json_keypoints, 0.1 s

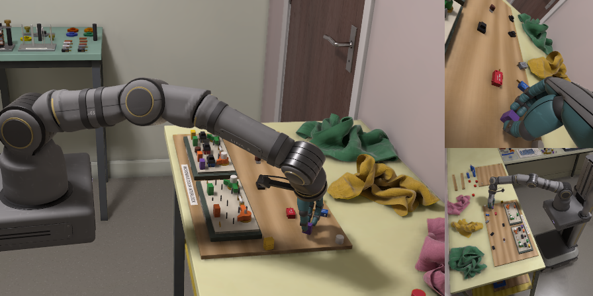R 604 -192 34, 0 0 -100, 68 74 1, 17, tips 13 25 104, 18 54 106, 4 54 105. Base. Camera 169 -1134 676, 23 88 -43, 97 -23 4
{"arm": {"points": [603.1, -192.8, 153.6, 591.3, -206.0, 33.5, 616.1, -178.9, 33.7], "thumb": [12.7, 24.7, 104.5], "index": [17.9, 54.0, 105.6], "middle": [3.6, 54.2, 104.9]}, "base": [0.0, 0.0, 0.000]}

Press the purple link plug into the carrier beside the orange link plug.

{"arm": {"points": [603.2, -192.9, 153.5, 594.2, -202.9, 33.4, 613.2, -182.1, 33.5], "thumb": [12.7, 29.7, 104.5], "index": [17.9, 48.0, 105.6], "middle": [3.6, 50.2, 104.9]}, "base": [0.2, 0.0, 0.000]}
